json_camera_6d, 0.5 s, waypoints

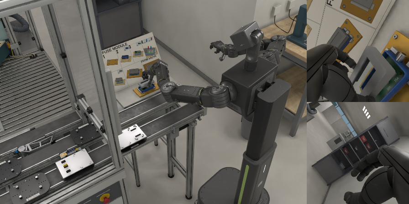R 420 -364 2215, -13 18 98, -60 -80 7, 26, tips 13 20 104, 20 58 105, 5 59 105, -8 34 55, -18 33 50. L -49 -138 2185, -31 84 45, 53 55 -64, 33, tips 14 -9 105, 13 -72 106, 6 -37 53, -8 -36 47, -19 -35 43. Base. Camera 1420, -6 -74 -67
{"right": {"position": [0.420, -0.364, 2.215], "rotation": [-0.788, 0.579, -0.211, -0.602, -0.796, 0.065], "gripper": 0.026, "thumb": [0.013, 0.020, 0.104], "index": [0.020, 0.058, 0.105], "middle": [0.005, 0.059, 0.105], "ring": [-0.008, 0.034, 0.055], "little": [-0.018, 0.033, 0.050]}, "left": {"position": [-0.049, -0.138, 2.185], "rotation": [0.786, -0.042, 0.617, 0.535, 0.547, -0.643], "gripper": 0.033, "thumb": [0.014, -0.009, 0.105], "index": [0.013, -0.072, 0.106], "middle": [0.006, -0.037, 0.053], "ring": [-0.008, -0.036, 0.047], "little": [-0.019, -0.035, 0.043]}, "base": [0.000, 0.000, 0.000]}

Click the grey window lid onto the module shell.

{"right": {"position": [0.420, -0.364, 2.215], "rotation": [-0.788, 0.579, -0.210, -0.602, -0.796, 0.065], "gripper": 0.026, "thumb": [0.013, 0.020, 0.104], "index": [0.020, 0.058, 0.105], "middle": [0.005, 0.059, 0.105], "ring": [-0.009, 0.034, 0.055], "little": [-0.018, 0.033, 0.049]}, "left": {"position": [-0.049, -0.121, 2.199], "rotation": [0.792, -0.037, 0.609, 0.528, 0.543, -0.653], "gripper": 0.018, "thumb": [0.015, -0.028, 0.102], "index": [0.014, -0.053, 0.103], "middle": [0.006, -0.037, 0.052], "ring": [-0.009, -0.035, 0.047], "little": [-0.018, -0.035, 0.043]}, "base": [0.000, 0.000, 0.000]}
